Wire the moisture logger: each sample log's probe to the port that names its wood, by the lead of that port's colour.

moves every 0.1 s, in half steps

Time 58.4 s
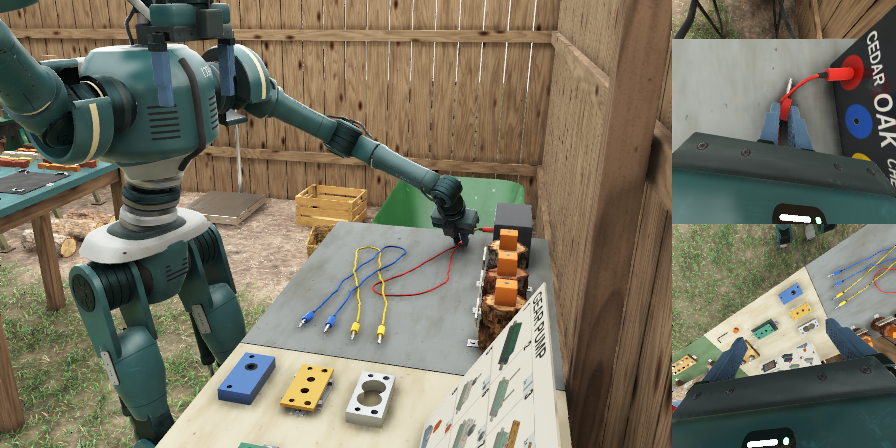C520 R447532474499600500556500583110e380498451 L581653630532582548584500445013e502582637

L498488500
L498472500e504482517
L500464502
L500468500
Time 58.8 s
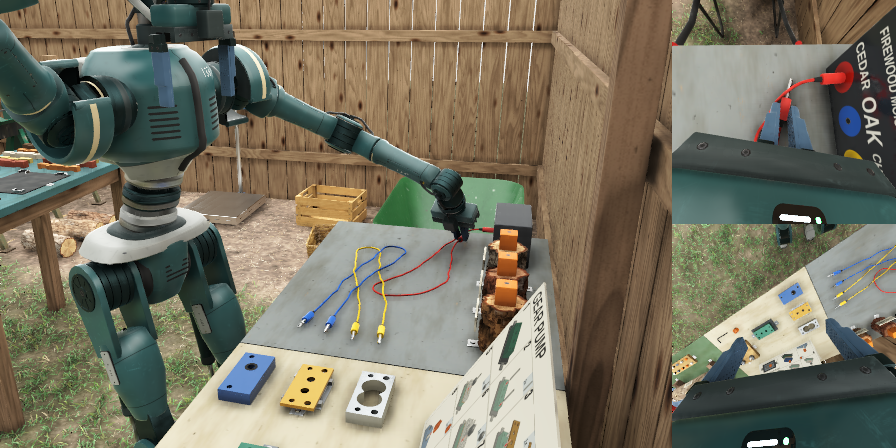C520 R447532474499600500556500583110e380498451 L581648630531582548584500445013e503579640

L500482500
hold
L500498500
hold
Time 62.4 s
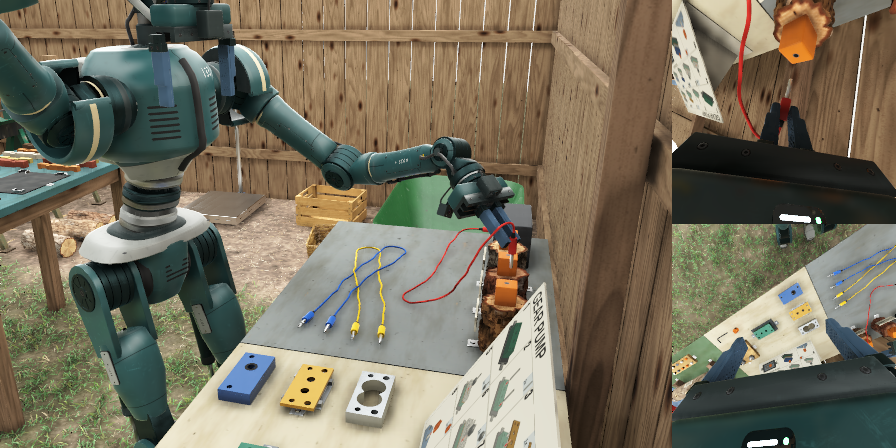C520 R447532474499600500556500583110e380498451 L575602502540558429587500549013e502589591

hold
hold
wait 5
L500518504
L499536506498500500500
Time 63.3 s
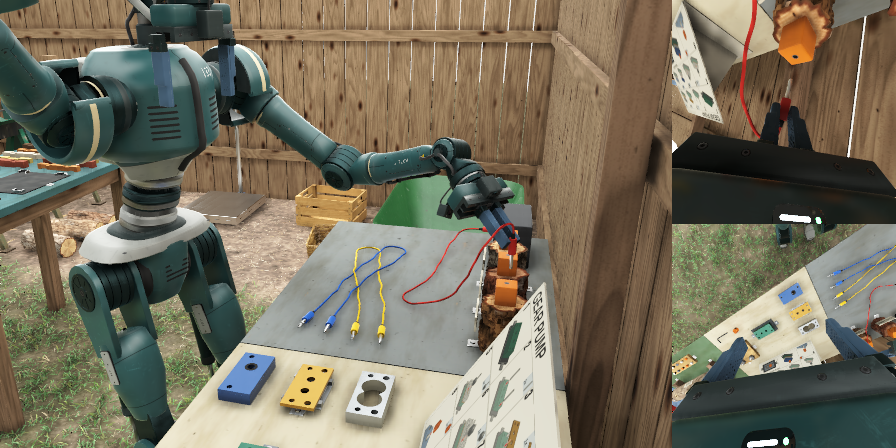C520 R447532474499600500556500583110e380498451 L575603502540558429587500549013e502589591

L499540506
L500528504
L500522502
L500518500
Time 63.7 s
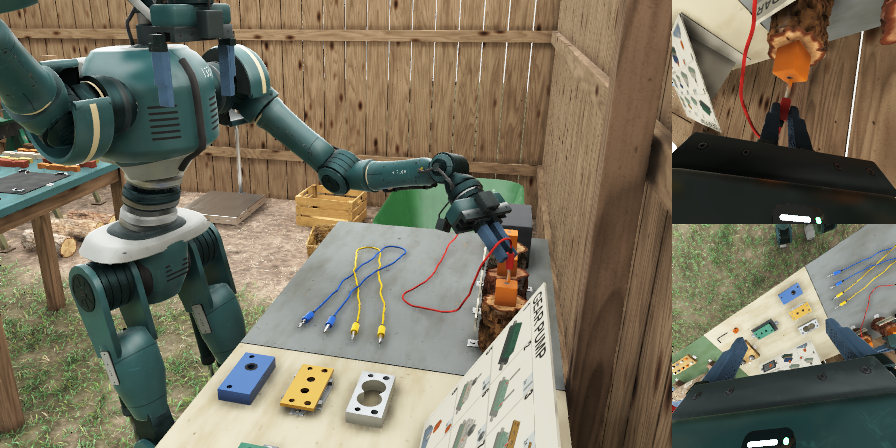C520 R447532474499600500556500583110e380498451 L575610503540557428587500549013e500592593

L500514500
hold
hold
hold
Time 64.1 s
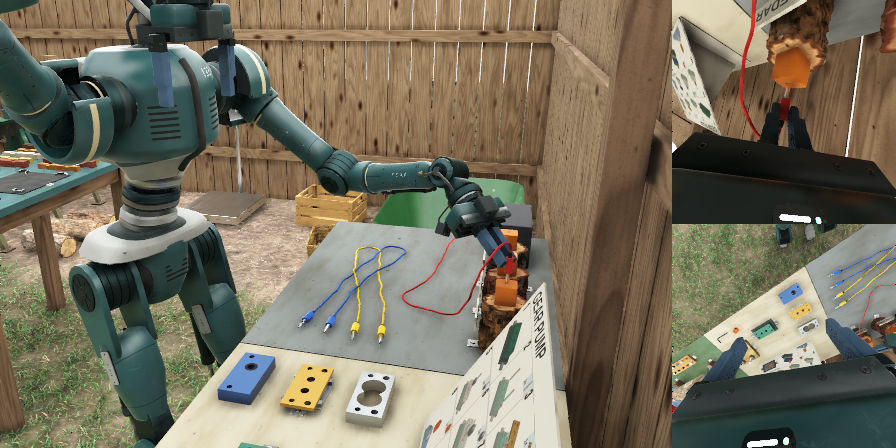C520 R447532474499600500556500583110e380498451 L575612503539557428587501548013e500592593

hold
L500498500500500498500
hold
hold
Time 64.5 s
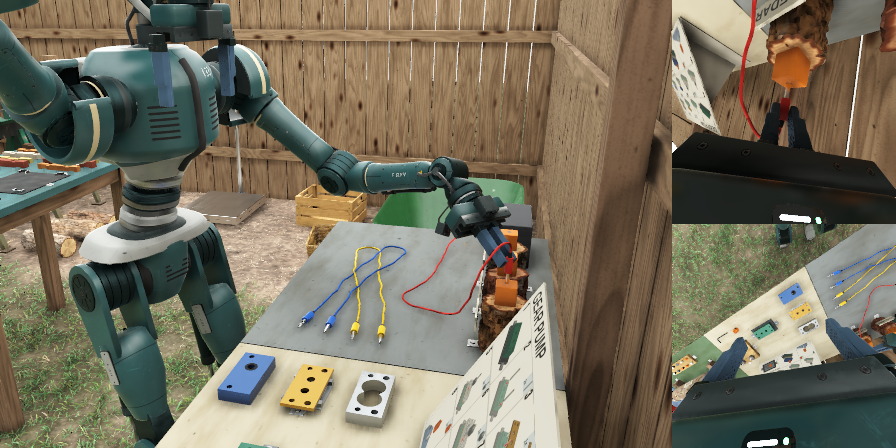C520 R447532474499600500556500583110e380498451 L575612503540557428587500548013e500592593

L502512500
L502524500
L500532500
L500540502
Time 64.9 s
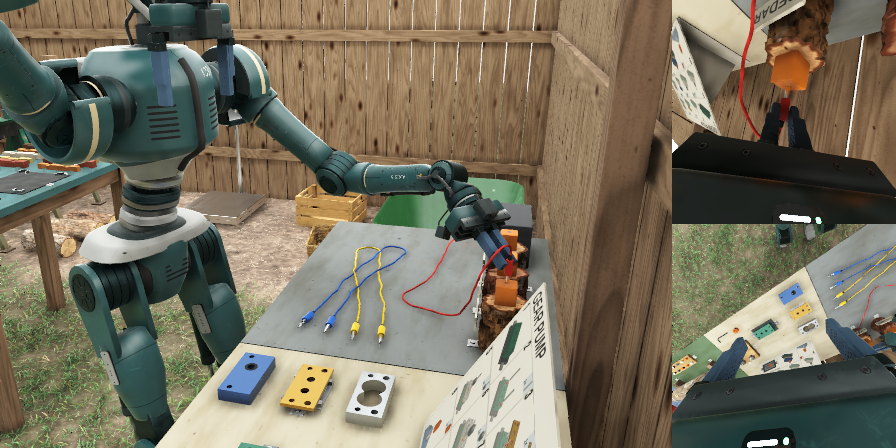C520 R447532475499600500556500583110e380498451 L575614503540556427587500548013e499593593

L500544500
L500548502
L500548500
hold
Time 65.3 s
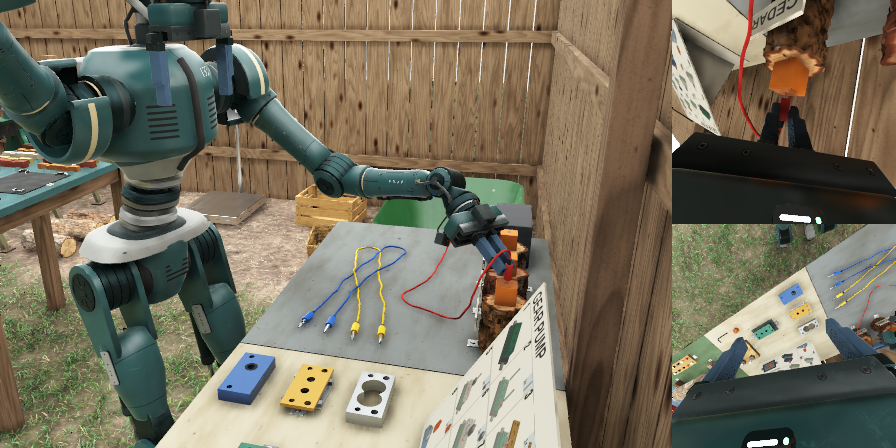C520 R447532475500600500556500583110e380498451 L575615503541553426587499549013e498594593

hold
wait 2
L500546502
L500552502
hold
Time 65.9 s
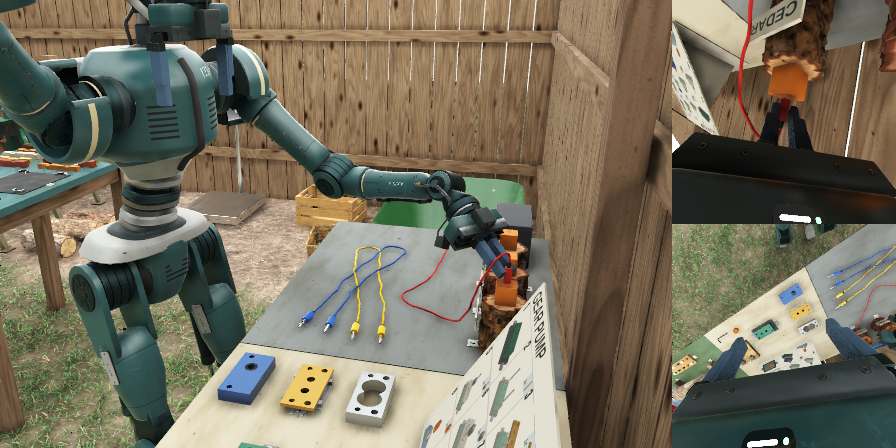C520 R447532475500600500556500583110e380498451 L575617503541553426587499549013e498595593

hold
hold
L500544502
L500548502
hold
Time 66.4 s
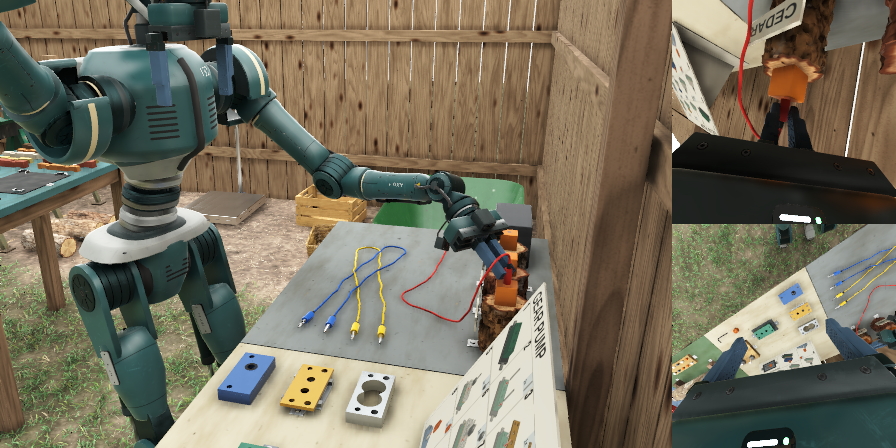C520 R446532475500600500556500583110e380498451 L575618503541553426587499548013e497595593

hold
L500536502
L500524502
L500512502
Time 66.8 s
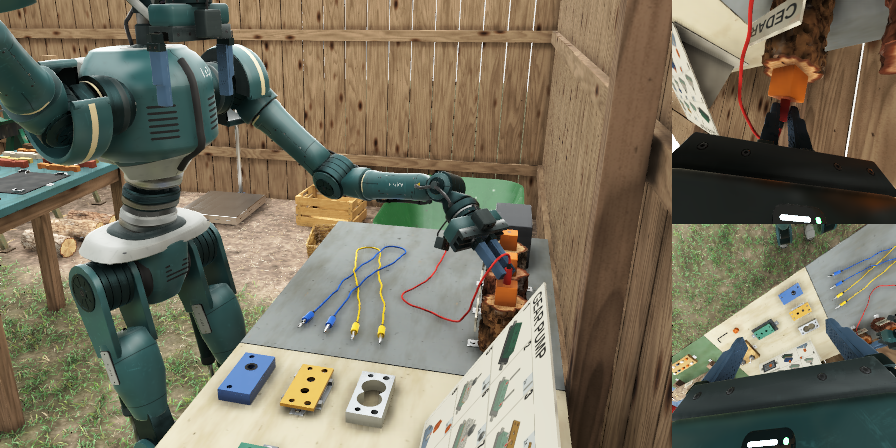C520 R447532475499600500556500583110e380498451 L575618503541554426587500549013e498595593

L500504502
L500502502
hold
hold
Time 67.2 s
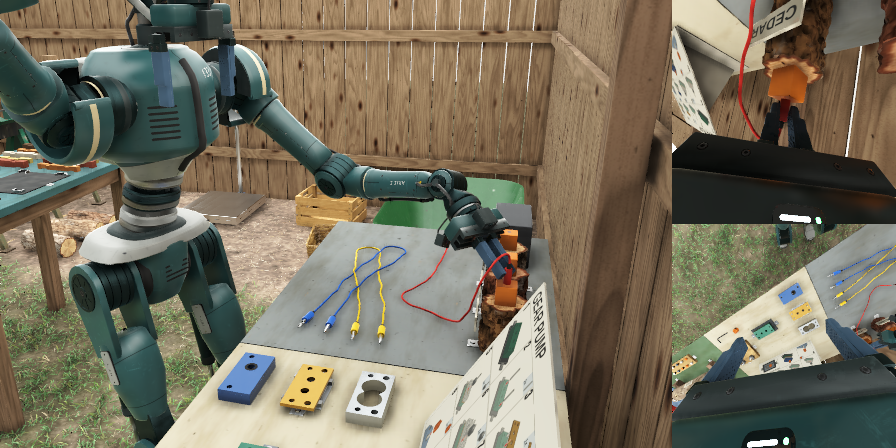C520 R447532474499600500556500583110e380498451 L575618503540557428587500548013e498594592

L500502502502500500534
hold
hold
hold
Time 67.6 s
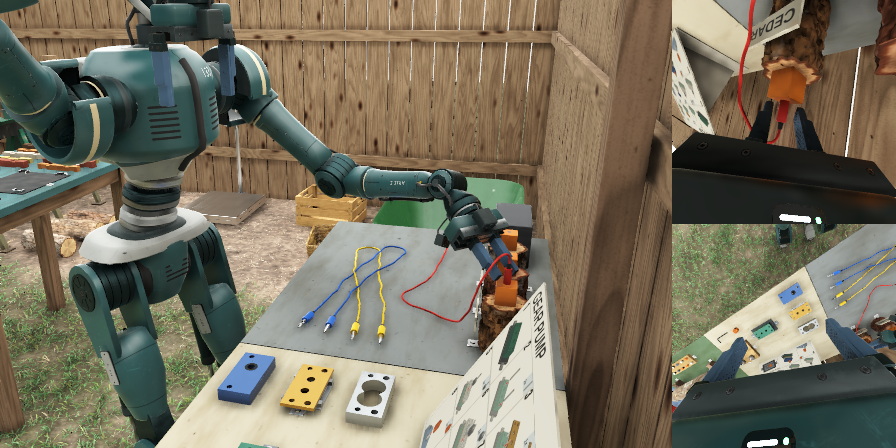C520 R447532474499600500556500583110e380498451 L575618503540557428587500549035e498594593

hold
hold
L495492510
L485478527
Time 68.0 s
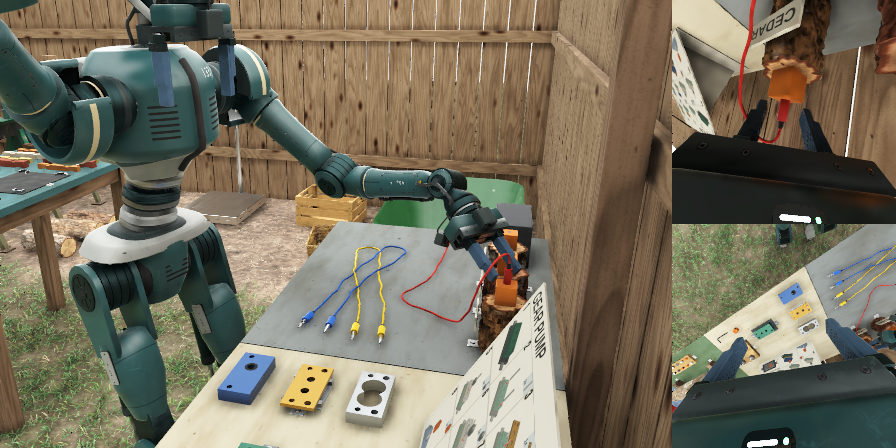C520 R447532474499600500556500583110e380498451 L575618503540557428587500548047e498594593

R500500500 L472470543502508502500
L459466550508522505500
L456478542514536505500
L460498522520550506500
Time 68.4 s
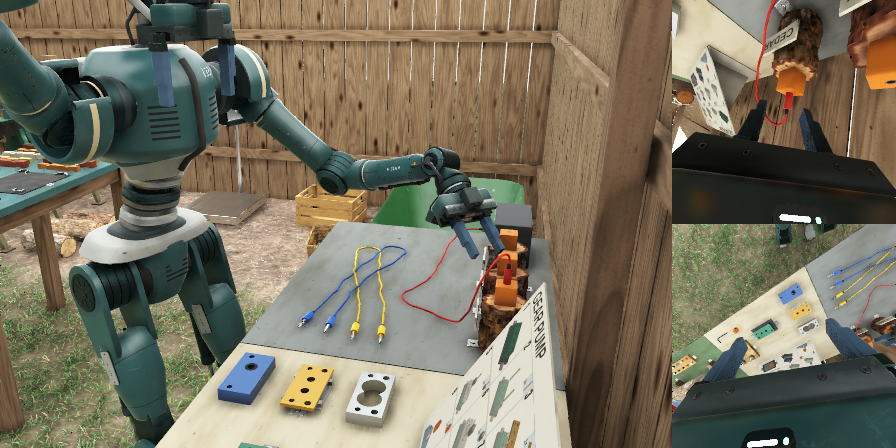C520 R447532474499600500556500583110e380498451 L568611513532560427592500539047e499595603

L465512507523558506500
L468514501526560505500
L468516503526560501500
L469516507524560498500
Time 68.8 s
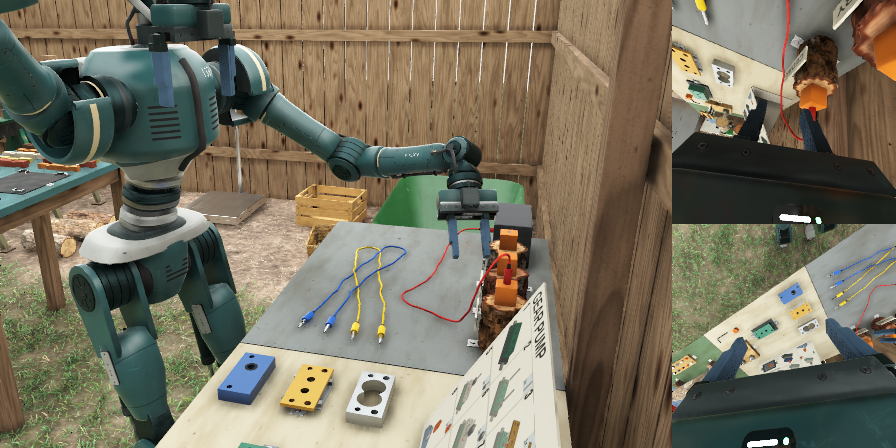C520 R447532474499600500556500583110e380498451 L560614514496575434600499493047e506585598

L471516507524560496500
L475514508525560492500
L475514508523560488500
L477514510521560486500
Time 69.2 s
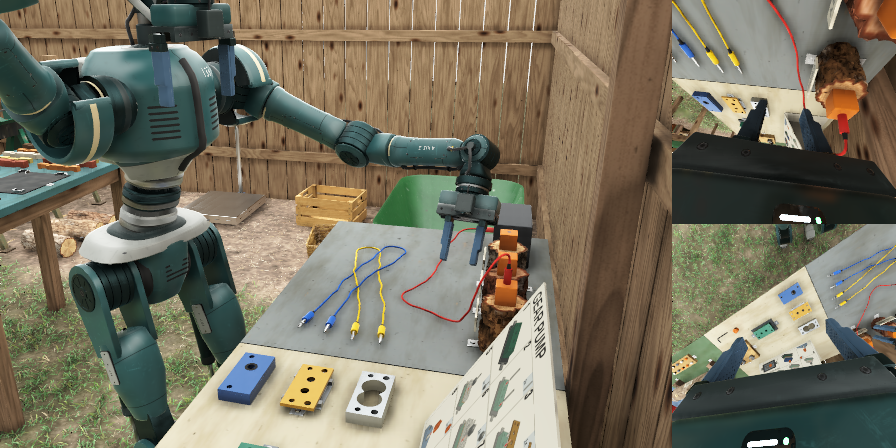C520 R447532474499600500556500583110e380498451 L554617516475586455587500450047e510573587

L479514510520560484500
L481514510518558484500
L481514508516558481500
L481514506514560479500
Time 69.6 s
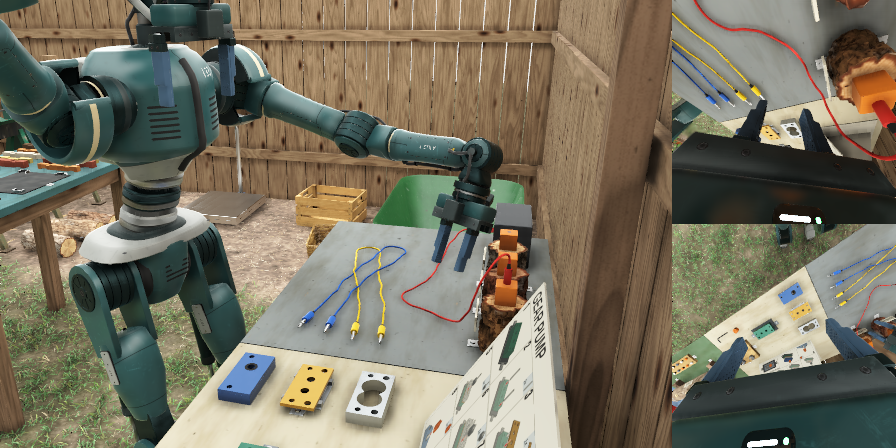C520 R447532474499600500556500583110e380498451 L550620518471594479557500418047e509567578

L483514506512560477500
L485514507510558477500
L485514507506558477500
L485514505504560476500
